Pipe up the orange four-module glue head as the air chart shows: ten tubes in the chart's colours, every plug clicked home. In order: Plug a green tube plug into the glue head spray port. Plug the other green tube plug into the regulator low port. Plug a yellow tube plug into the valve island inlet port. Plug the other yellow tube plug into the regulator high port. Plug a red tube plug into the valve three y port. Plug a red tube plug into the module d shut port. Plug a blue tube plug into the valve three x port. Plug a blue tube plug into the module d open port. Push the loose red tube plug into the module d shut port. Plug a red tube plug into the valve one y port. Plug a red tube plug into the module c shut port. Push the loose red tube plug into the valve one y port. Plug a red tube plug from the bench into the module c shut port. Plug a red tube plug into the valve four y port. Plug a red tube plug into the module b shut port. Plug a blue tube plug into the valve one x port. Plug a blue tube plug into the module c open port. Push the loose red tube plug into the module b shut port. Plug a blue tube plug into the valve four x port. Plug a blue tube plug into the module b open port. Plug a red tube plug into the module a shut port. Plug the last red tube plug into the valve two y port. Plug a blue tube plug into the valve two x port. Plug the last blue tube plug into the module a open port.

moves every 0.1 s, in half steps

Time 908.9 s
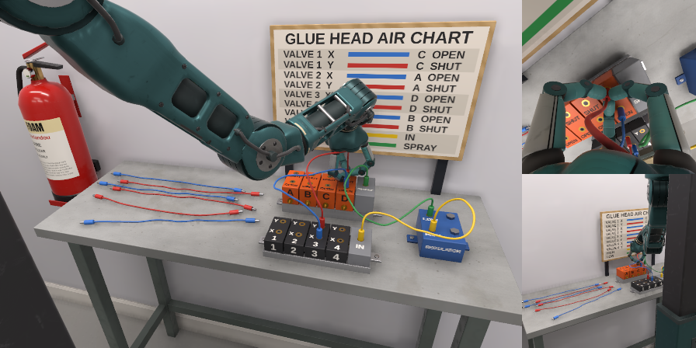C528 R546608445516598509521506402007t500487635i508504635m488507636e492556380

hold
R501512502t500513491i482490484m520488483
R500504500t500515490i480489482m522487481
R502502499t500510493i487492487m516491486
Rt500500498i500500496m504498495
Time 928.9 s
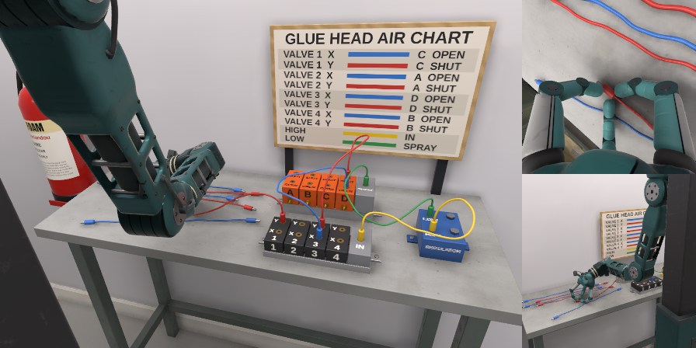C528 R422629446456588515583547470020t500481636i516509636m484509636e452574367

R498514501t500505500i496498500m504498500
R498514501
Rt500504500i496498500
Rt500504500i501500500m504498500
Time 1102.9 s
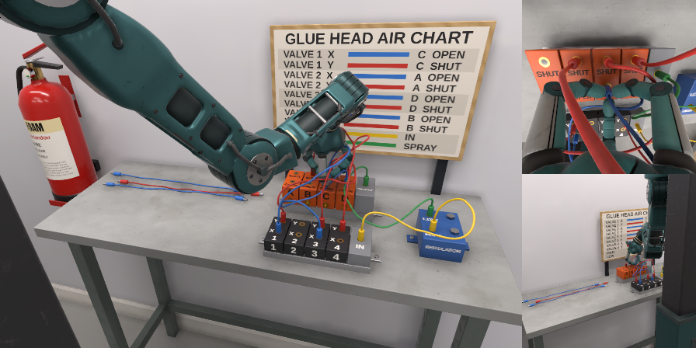C528 R532605438515599509570496428012t500486637i512507637m487508637e487560377

Rt500504500i497499500m505497500
Rt500499500i500500499
R500500500t500501499i498499498m501499499
Rt500506496i491495494m507496494
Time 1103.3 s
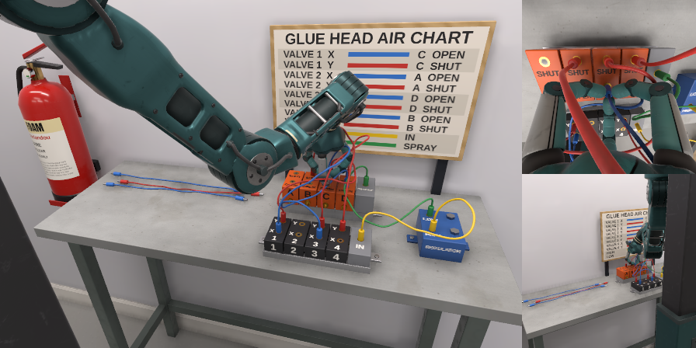C528 R532605438515599509570496428009t500486637i512507637m490506637e487560377

Rt500510493i486492490m512493490
Rt500510493m512493490
Ri487492490
R501504502t500509494
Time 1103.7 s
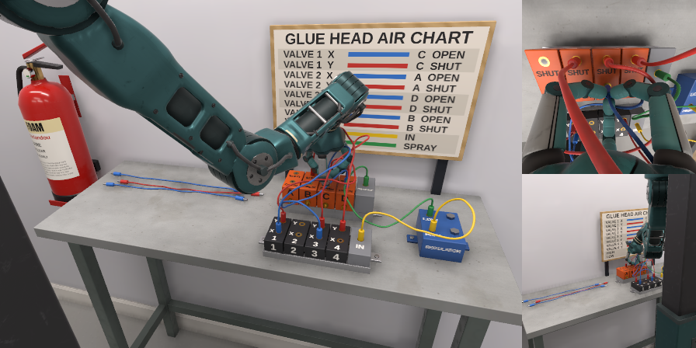C528 R532605438515599509570496428007t500488636i510506636m490506636e487560377

R501508502
R500512500t500510493i486492489m513492489
R500516500t500511492i484491488m515491488
R501520502t500513491i483490486m516491486
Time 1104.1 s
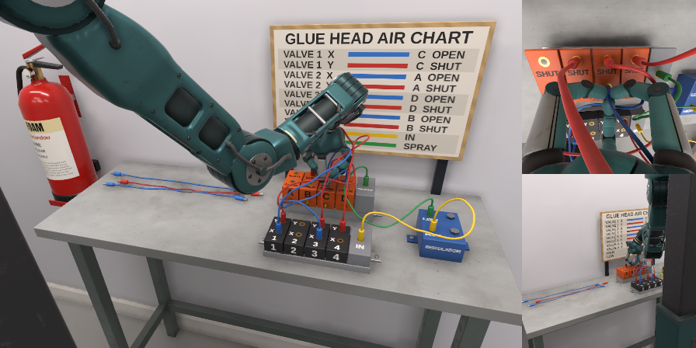C528 R532606438515598509570496428007t500488636i510506636m490506636e487560377

R501524502
R501526502
R501528502
R501526502
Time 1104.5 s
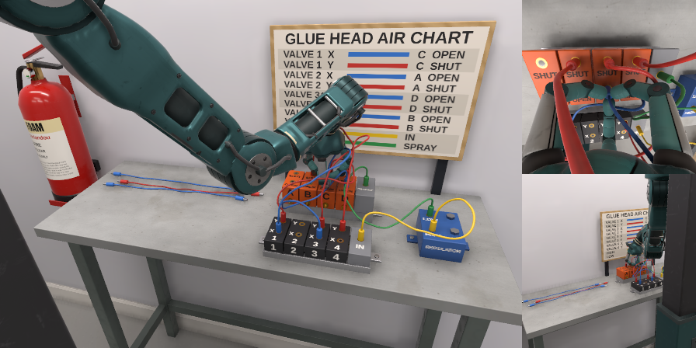C528 R532607438515598510570496428007t500488636i510506636m490506635e487560377

R500528500
hold
hold
R500514500t500515490i480489483m519489485
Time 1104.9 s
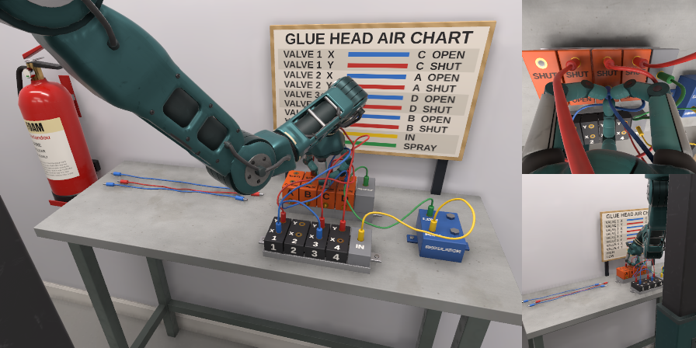C528 R532607438515598510570497428007t500488635i510506636m490506635e487560377

R500504500t500516489i479488481m521488483
R501502502t500511492i485491487m515492489
R501502502t500500498i498499496m502499497
Rt500492501i507504500m493504501
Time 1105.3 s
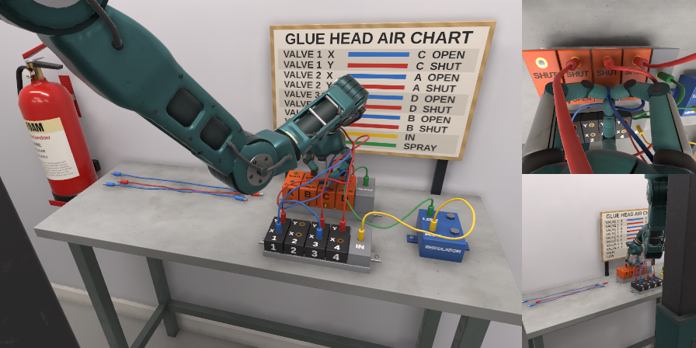C528 R532607438515599509569496428008t500487635i510506635m490506635e487560377

Rt500490501i509505500m491505501
Rt500490502i510506502m490506502
Rt500496500m495503501
Rm499501501
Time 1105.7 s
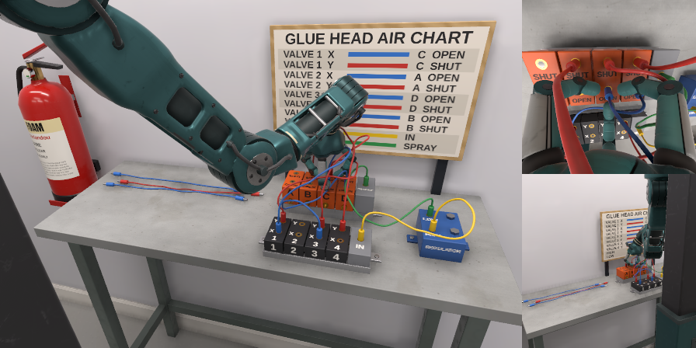C528 R532607438515599509570496428029t500477637i520511636m481511636e487560377

R499498498497500499500t500499499i504502500m499501500
R500490500488500492500t500495500i507504500m496503500
R499482503476498484500i507504500
R493478505462496477500
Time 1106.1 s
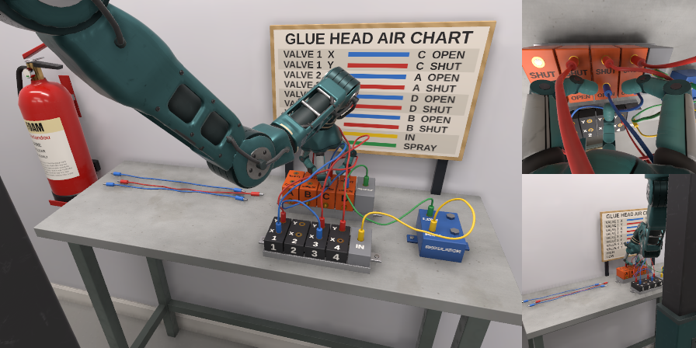C528 R532605438522598498569483430038t500473636i526515637m477513636e487559380

R490478506454492474500
R483478505454490474500
R477480501460490478500i498499500
R465482495469490483500i496498500
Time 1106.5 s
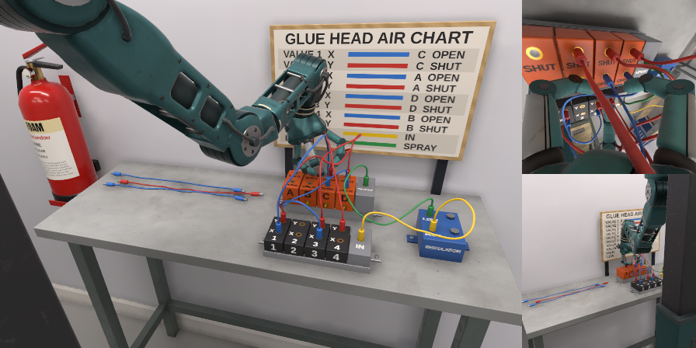C528 R529601438539587472568451445040t500472636i527516637m477513636e482555390

R453482491479488487500
R438482491502482490500
R428478493524476490500
R415474499536470493500
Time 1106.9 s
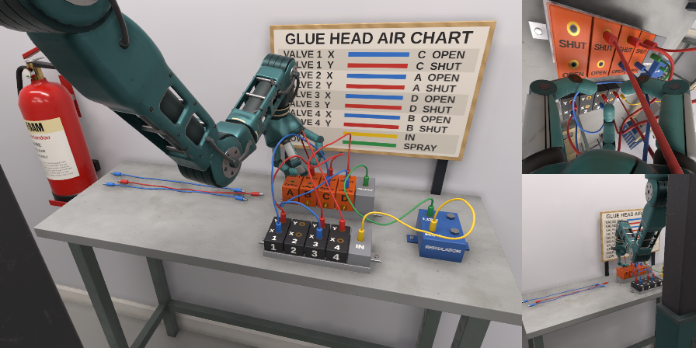C528 R517599435549585481571449452038t500472636i524514637m477513636e473562386

R402466509539464499500
R391460520539460505500
R381454533539452505500
R401462527529460501500
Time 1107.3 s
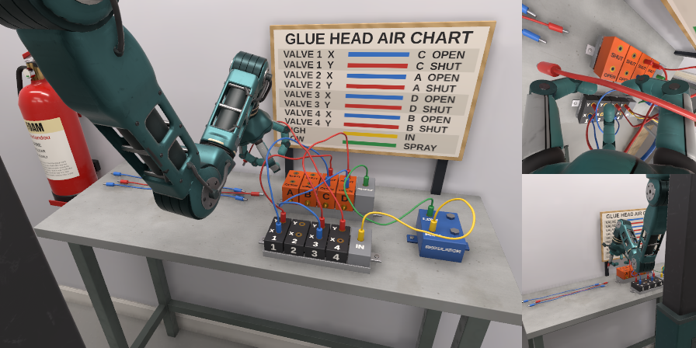C528 R497593440545588516585464463038t500472636i524514637m477514636e463570375

R449490513511480500500
R495504509
hold
hold
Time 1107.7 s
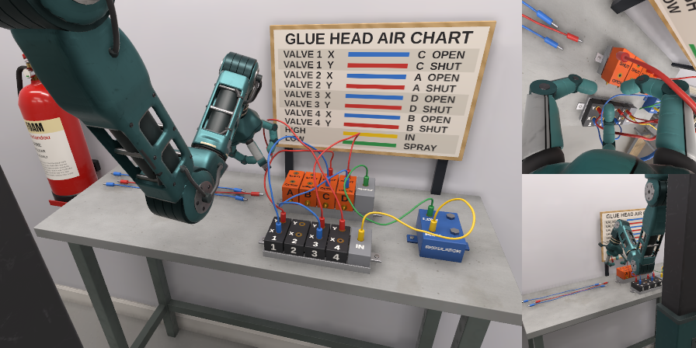C528 R495593442543588520587465466038t500472636i524514637m477514636e461571373

R500498496
R494496496
hold
hold
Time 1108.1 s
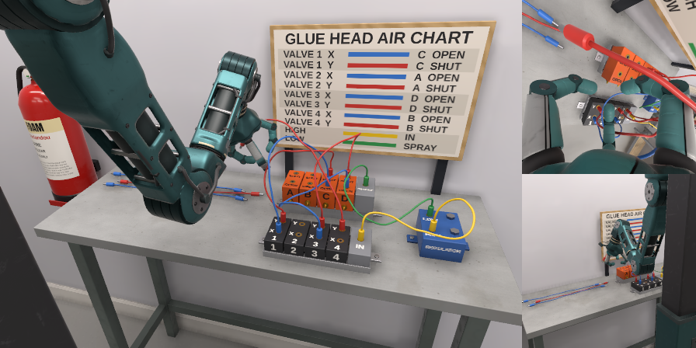C528 R494593441544588520587464466038t500472636i524514637m477514636e462571373

hold
hold
hold
hold
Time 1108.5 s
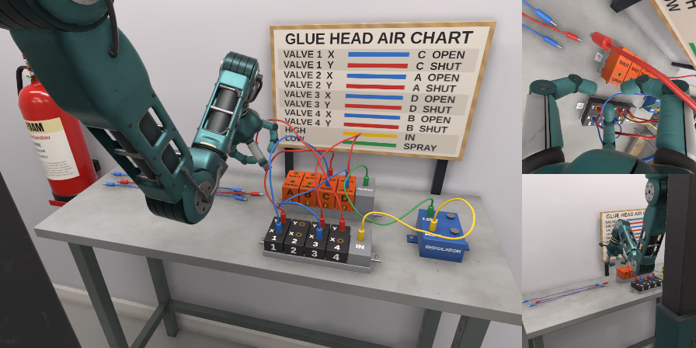C528 R495593441544588520587464466038t500472636i524514637m477514636e462571373

hold
hold
hold
hold
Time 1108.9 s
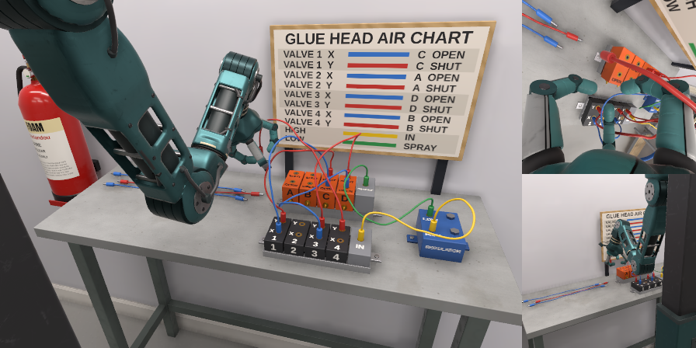C528 R495593441544588520587464466038t500472636i524514637m477514636e462571373

hold
hold
hold
hold
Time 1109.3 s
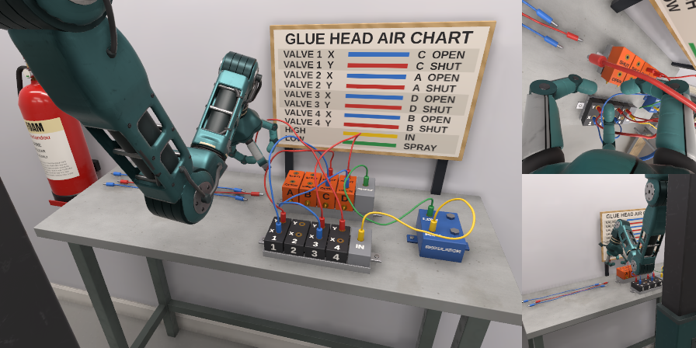C528 R494593441544588520587464466038t500472636i524514637m477514636e462571373

hold
hold
hold
hold
